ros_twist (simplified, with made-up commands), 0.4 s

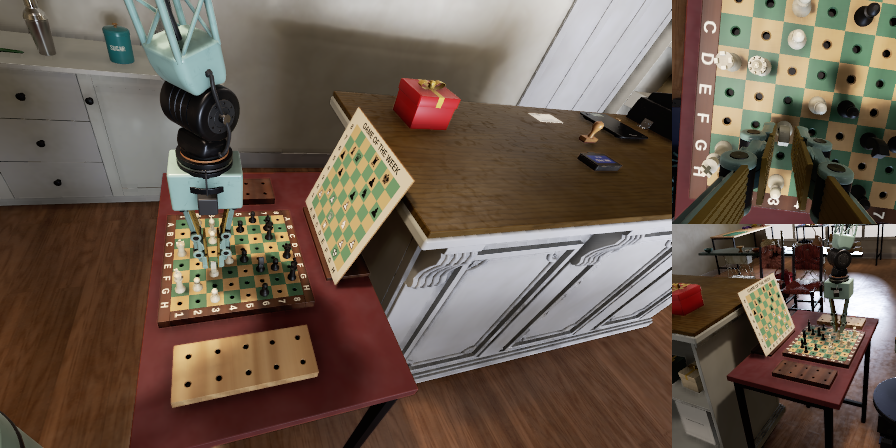R 369 -378 85, 0 0 -100, 1 -100 0, 18. Base. Camera -160 -396 662, 69 -33 -65, -27 -94 19

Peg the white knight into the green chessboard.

twist: {linear: {x: -0.016, y: 0.007, z: 0.201}, angular: {x: 0.00, y: 0.00, z: 0.00}}
gripper: {position: 0.018}
cmd_vel: {linear: {x: 0.000, y: 0.000}, angular: {z: 0.000}}
